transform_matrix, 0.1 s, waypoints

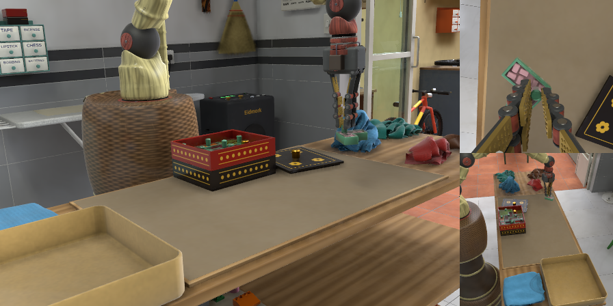R 741 -102 187, 2 0 -100, -98 21 -2, 13. Base. Camera 1042 -1245 398, -47 85 -24, 88 47 -4
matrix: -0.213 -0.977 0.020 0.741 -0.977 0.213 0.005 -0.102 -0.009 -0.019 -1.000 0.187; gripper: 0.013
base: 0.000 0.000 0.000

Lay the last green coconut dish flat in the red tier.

matrix: 0.208 -0.978 0.022 0.714 -0.978 -0.207 0.011 -0.094 -0.006 -0.024 -1.000 0.187; gripper: 0.000
base: 0.000 -0.001 0.000
